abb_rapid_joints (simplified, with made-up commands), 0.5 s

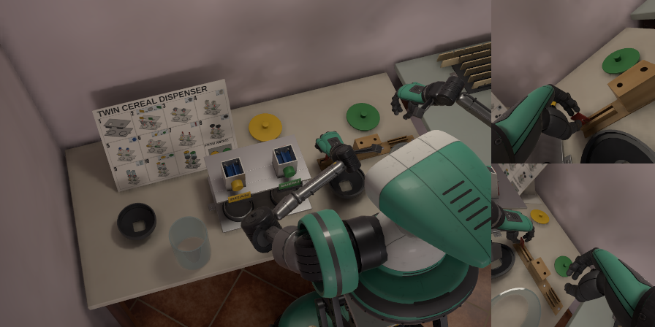R joints 34 62 -26 121 62 -73 17, 467 -225 1005, -1 0 -100, 90 43 -1, 12, tips 15 33 125, 24 61 125, 7 60 125, -10 40 66, -21 39 59. L joints 44 20 -71 100 0 -80 71, 487 -18 843, 16 1 -99, -99 0 -16, 14, tips 15 -32 124, 24 -61 126, 6 -61 125, -10 -40 66, -21 -39 59. Torso joints 302. Base. Camera -394 487 2464, 49 -12 -86, -28 -96 -2
T_ROB_R: MoveAbsJ [34.0,62.0,-26.1,121.3,62.2,-72.8,16.7], v10, fine, tool0;
T_ROB_R: g_MoveTo 12.4;
T_ROB_R: Set_thumb [14.9,33.1,124.8];
T_ROB_R: Set_index [23.8,60.5,125.3];
T_ROB_R: Set_middle [6.7,60.4,125.3];
T_ROB_R: Set_ring [-9.6,40.1,65.6];
T_ROB_R: Set_little [-21.4,39.3,59.2];
T_ROB_L: MoveAbsJ [43.6,20.0,-70.5,100.0,0.3,-79.6,71.3], v10, fine, tool0;
T_ROB_L: g_MoveTo 13.6;
T_ROB_L: Set_thumb [15.2,-32.5,124.3];
T_ROB_L: Set_index [23.6,-61.0,125.7];
T_ROB_L: Set_middle [6.2,-61.2,125.3];
T_ROB_L: Set_ring [-9.7,-40.2,65.9];
T_ROB_L: Set_little [-21.0,-38.8,59.4];
Set_torso [301.7];
Set_base [0.0,0.0,0.0];

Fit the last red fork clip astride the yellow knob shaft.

T_ROB_R: g_MoveTo 12.7;
T_ROB_R: Set_thumb [15.0,33.2,124.8];
T_ROB_R: Set_index [23.9,61.0,125.6];
T_ROB_R: Set_middle [6.8,60.9,125.1];
T_ROB_R: Set_ring [-9.7,40.3,65.2];
T_ROB_R: Set_little [-21.2,39.3,59.2];
T_ROB_L: MoveAbsJ [43.8,20.1,-70.9,99.8,0.4,-79.4,71.7], v10, fine, tool0;
T_ROB_L: g_MoveTo 1.6;
T_ROB_L: Set_thumb [15.2,-37.5,124.3];
T_ROB_L: Set_index [23.7,-52.9,124.9];
T_ROB_L: Set_middle [6.2,-55.2,125.4];
T_ROB_L: Set_ring [-9.8,-40.1,65.8];
T_ROB_L: Set_little [-20.8,-38.8,59.5];
